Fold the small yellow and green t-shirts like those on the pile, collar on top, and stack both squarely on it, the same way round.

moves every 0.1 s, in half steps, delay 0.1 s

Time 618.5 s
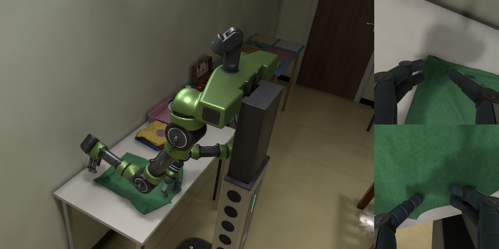C533 R502825582500600500567500574039t500471645i512527647m488528647e598766614 L401807602488599507529497596034t500526645i512475647m488475647e475761535

hold
hold
Ri500503500
Lt500505500i500496500m500496500
Ri500503500 L508500502t500508500i500492500m500492500
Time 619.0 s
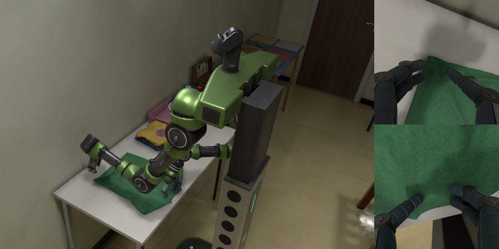C533 R502825582500600500567500574040t500471645i512528646m488528647e598766614 L401807602488599507529497596034t500526645i512475647m488475647e475761535

L516502503498502499500m500493500
L528506506
Rt500501500i500502501 L537508511497502496500
L547512513498504495500
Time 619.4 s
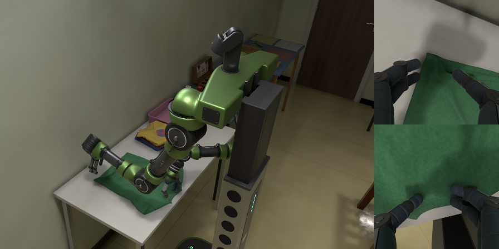C533 R502825582500600500567500574040t500471645i512529646m488528647e598766614 L404808603488599506529497596049t500533645i512467647m488467647e476761535

L554516512496504494500
L557520511496504494500
L557522511496504494500
L558524509496504494500
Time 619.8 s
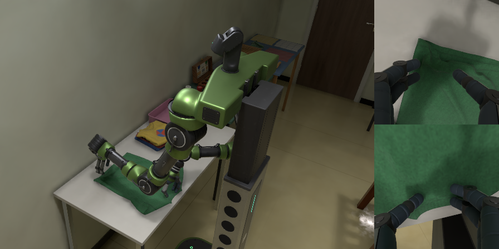C533 R502825582500600500567500574040t500471645i512529646m488528647e598766614 L413811605492600505531498595049t500534645i512467647m488467647e480763535

L558526507496504494500
L557526506494504493500
Ri500501501 L556526504495502491500
Rt500500501 L554530503495502491500
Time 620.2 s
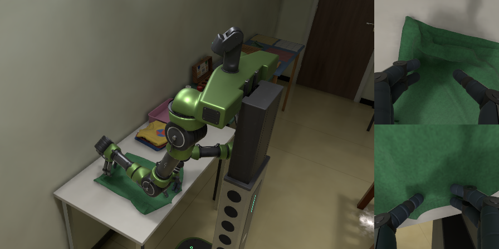C533 R502825582500600500567500574039t500471645i512528646m488528647e598766614 L422815607496600502533500594049t500534645i512467647m488467647e485765534

L547532502497502492500
L530536507
L511536510499502497500
Rt500500499 L495530511
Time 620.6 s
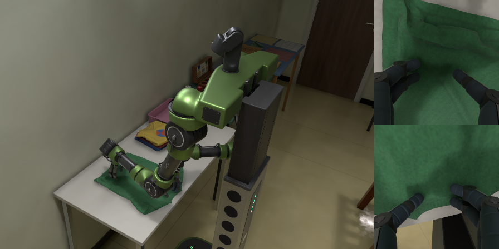C533 R502825582500600500567500574039t500471646i512528647m488528647e598766614 L429821607500600500534500594049t500534645i512467647m488467647e488766533

L489520510
hold
Rt500499500 L496504503
hold
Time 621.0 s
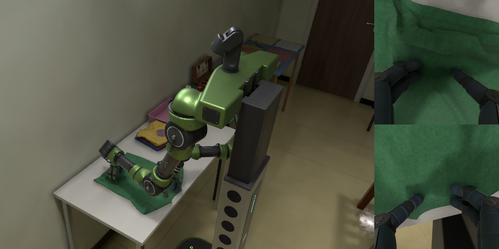C533 R502825582500600500567500574039t500471645i512528647m488528647e598766614 L428824609500600500535500594049t500534645i512467647m488467647e486765535

hold
L500498500
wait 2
L498498499
Rt500500501 L496498500
L492500503
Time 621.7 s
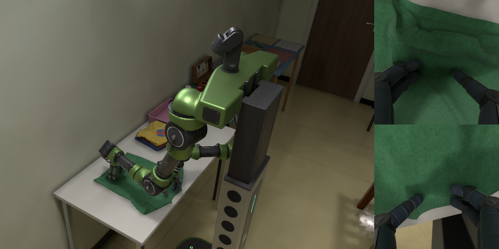C533 R502825582500600500567500574040t500471645i512528647m488528647e598766614 L427824609500600500535500594049t500534645i512467647m488467647e485764535

L489500506
L486500507
L482498509
L481498509
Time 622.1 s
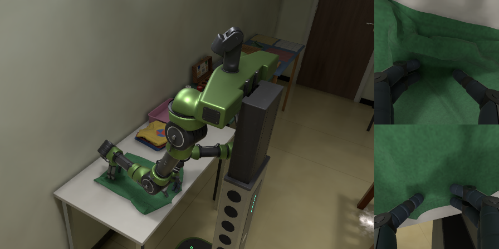C533 R502825582500600500567500574039t500471646i512528647m488528647e598766614 L425825610500600500535500594049t500534645i512467647m488467647e484764536

L481498509
Ri500501500 L481500509
L480498510
L480498510
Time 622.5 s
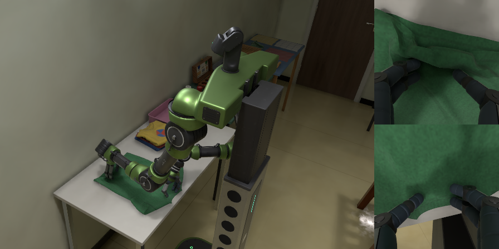C533 R502825582500600500567500574039t500471646i512528647m488528647e598766614 L422825612500600500535500594049t500534645i512467647m488467647e481762539

Rt500499500 L481498509
L481498509
L482500509
L480498510
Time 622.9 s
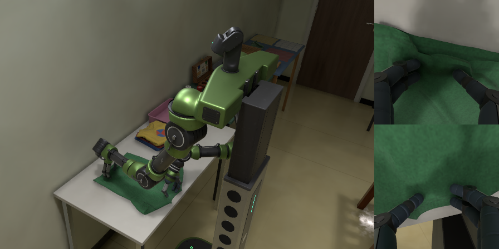C533 R502825582500600500567500574039t500471646i512528646m488528647e598766614 L418825613500600500535500594049t500534645i512467647m488467647e478760541

L480498510
L481500509
L481498509
L481498509501500503500
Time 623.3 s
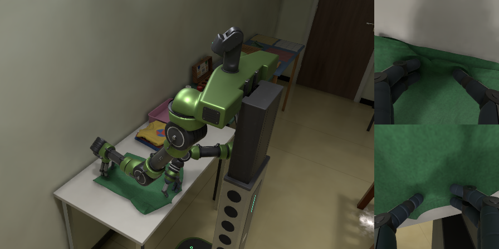C533 R502825582500600500567500574040t500471646i512528646m488528647e598766614 L415825615500600500535500594049t500534645i512467647m488467647e474757543

L481498509
L481498509
L483500508t500501500
L487498505
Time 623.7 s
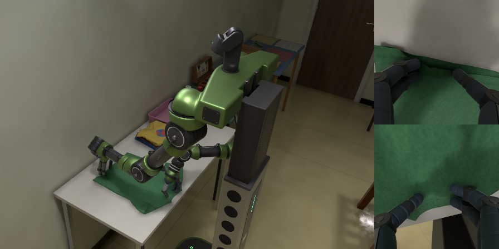C533 R502825582500600500567500574040t500471646i512528646m488528647e598766614 L412825617499600500535500594049t500534645i512467647m488467647e471755545

L492500503
hold
hold
L500498500
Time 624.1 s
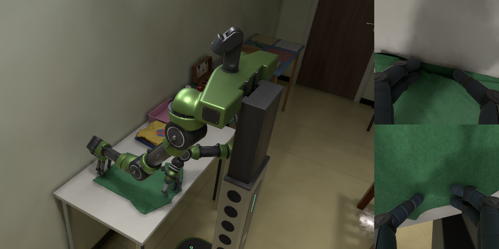C533 R502825582500600500567500574040t500471646i512528646m488528647e598766614 L410825618499600500535500594050t500534645i512467647m488467647e470754547

Rt500500499
Ri500501501
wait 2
Rt500500501 L500492500
L498484499501498503500
L496470498
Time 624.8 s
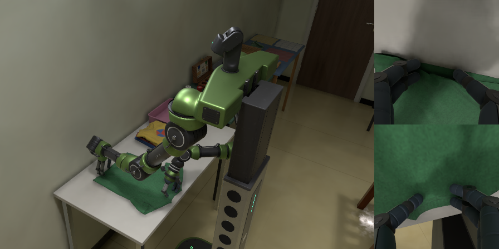C533 R502825582500600500567500574040t500471645i512528647m488528647e598766614 L409824618499600500535500594050t500534645i512467647m488467647e469754547

L496462498503500504500
L496460498
L496466498
L502474492502500501500
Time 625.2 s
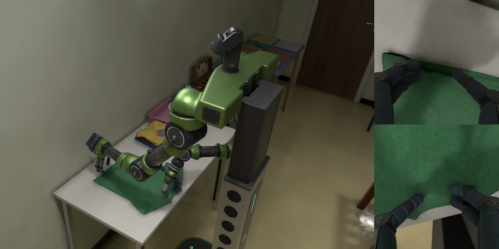C533 R502825582500600500567500574039t500471645i512528647m488528647e598766614 L408819618497600502534499594050t500534645i512467647m488467647e470755546

L509480486
L511488485
L507492490501500498500
hold
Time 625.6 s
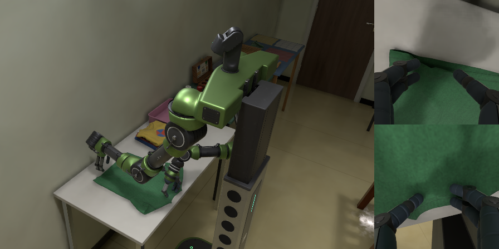C533 R502825582500600500567500574039t500471645i512528647m488528647e598766615 L409815617497600502534499594050t500534645i512467647m488467647e472756544

hold
L503498499
hold
hold
L513490482t500493500i500507500m500507500
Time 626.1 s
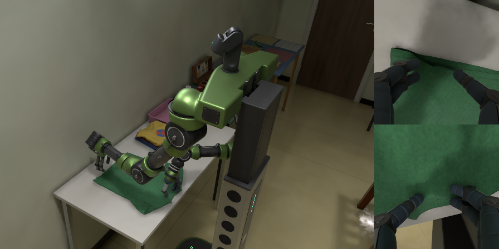C533 R502825582500600500567500574039t500471645i512528647m488528647e598766614 L409815616498600503534498594050t500534645i512467647m488467647e472756544

Ri500502500 L527484466501500498500t500488500i500512500m500512500
L542480449502500496500t500488500i500512500m500512500
L554482441503500495500t500489500i500512500m500511500
L562490438503500493500t500494499i500505499m500505499
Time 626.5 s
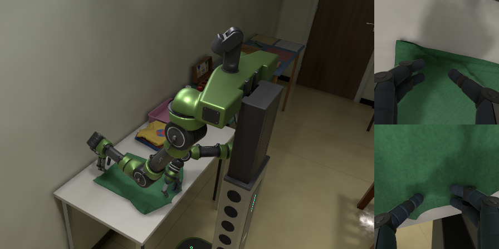C533 R502825582500600500567500574040t500471645i512528646m488528647e598766614 L413813612498600503534498594030t500524645i512476647m488477647e476759540

L568496439503502493500t500498500i500503500m500503500
L569498442503502493500t500496499i500504499m500504499
Ri500501501 L571500443t500489496i500509497m500509497
L573500443503502495500t500498500i500501500m500502500
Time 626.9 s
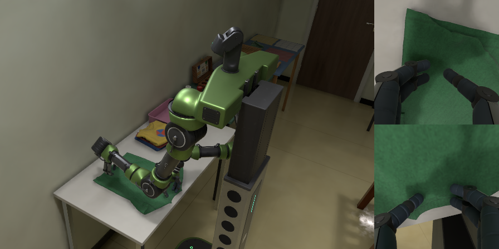C533 R502825582500600500567500574040t500471645i512528646m488528647e598766614 L424812602502600505535494594018t500518645i512483646m488483646e485765531

L575502444503502495500t500495498i500504499m500504499
L574502446503502495500t500505503i500497502m500497502
L574502446503502495500t500504502m500497501
L573502448
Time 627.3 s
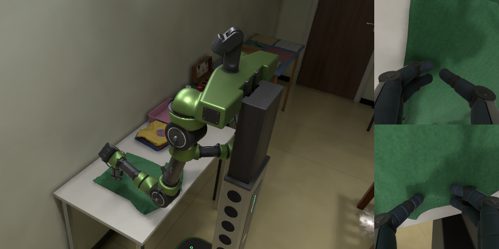C533 R502825582500600500567500574039t500471646i512528647m488528647e598766614 L436812593505600507535492593009t500513644i512487645m488487645e497769523

L575502447503502495500
Rt500499500 L576502450i500499500
L576502450503502495500
Ri500501500 L576502451
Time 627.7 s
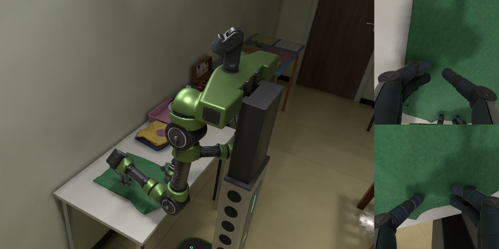C533 R502825582500600500567500574039t500471645i512528647m488528647e598766614 L448813584507599508536490593015t500517645i512485647m488484646e508771514

L577504452504502495500
L577508452
L579512453505502498500
L578516457505502498500
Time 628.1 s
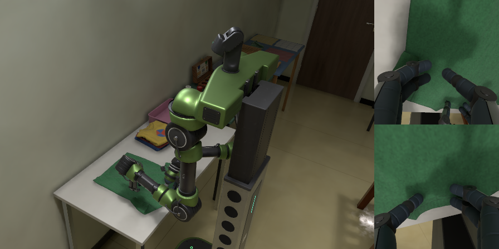C533 R502825582500600500567500574040t500471645i512528646m488528647e598766614 L461813576509599510537487592015t500517645i512484647m488484646e520771506

L574524459506504496500
Ri500501501 L560536466
L545544475
L527544484
